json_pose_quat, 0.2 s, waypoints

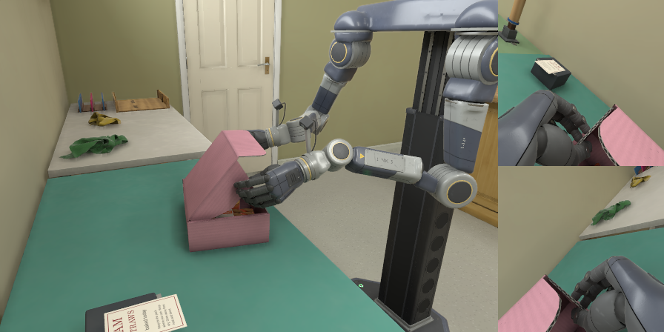R 525 -208 160, 91 27 -33, 29 -96 1, 4, tips 12 36 124, 22 56 125, 3 55 126, -13 50 122, -28 50 110. L 581 34 157, 68 -65 -34, -69 -72 -1, 6, tips 14 -36 123, 22 -58 125, 4 -56 126, -12 -51 122, -28 -53 109. Base. Camera 891 715 485, -41 -84 -35, -90 44 0
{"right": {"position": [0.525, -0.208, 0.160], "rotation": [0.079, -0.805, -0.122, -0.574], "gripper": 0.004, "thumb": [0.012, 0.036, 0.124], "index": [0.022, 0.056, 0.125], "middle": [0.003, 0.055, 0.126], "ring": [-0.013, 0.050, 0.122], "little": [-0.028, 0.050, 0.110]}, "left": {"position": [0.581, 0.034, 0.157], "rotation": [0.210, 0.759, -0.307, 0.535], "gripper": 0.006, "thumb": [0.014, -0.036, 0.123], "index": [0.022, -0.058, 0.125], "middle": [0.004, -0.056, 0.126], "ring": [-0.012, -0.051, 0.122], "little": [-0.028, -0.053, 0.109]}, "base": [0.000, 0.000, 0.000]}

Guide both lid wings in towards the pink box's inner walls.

{"right": {"position": [0.524, -0.204, 0.155], "rotation": [0.089, -0.809, -0.126, -0.567], "gripper": 0.000, "thumb": [0.019, 0.046, 0.121], "index": [0.021, 0.049, 0.123], "middle": [0.004, 0.045, 0.122], "ring": [-0.012, 0.047, 0.120]}, "left": {"position": [0.580, 0.033, 0.155], "rotation": [0.215, 0.760, -0.309, 0.530], "gripper": 0.000, "thumb": [0.019, -0.043, 0.121], "index": [0.021, -0.053, 0.123], "middle": [0.004, -0.048, 0.123]}}
